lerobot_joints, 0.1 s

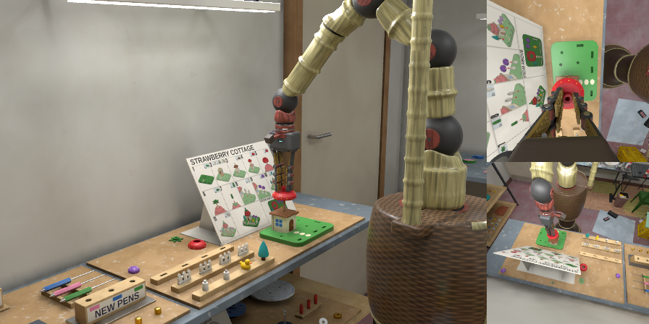R joints -13 6 34 101 0 38 91, 512 111 180, 0 0 -100, -98 -21 0, 20. Torso joints 260. Base. Camera -771 1320 645, 76 -61 -21, -63 -78 -1
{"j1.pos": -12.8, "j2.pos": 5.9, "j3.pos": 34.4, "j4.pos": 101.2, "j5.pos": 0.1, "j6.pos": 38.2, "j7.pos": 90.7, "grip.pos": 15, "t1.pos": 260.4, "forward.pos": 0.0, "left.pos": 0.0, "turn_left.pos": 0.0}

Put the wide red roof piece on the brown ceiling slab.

{"j1.pos": -12.9, "j2.pos": 6.2, "j3.pos": 34.6, "j4.pos": 101.2, "j5.pos": 0.1, "j6.pos": 37.6, "j7.pos": 90.8, "grip.pos": 11, "t1.pos": 260.4, "forward.pos": 0.0, "left.pos": 0.0, "turn_left.pos": 0.0}
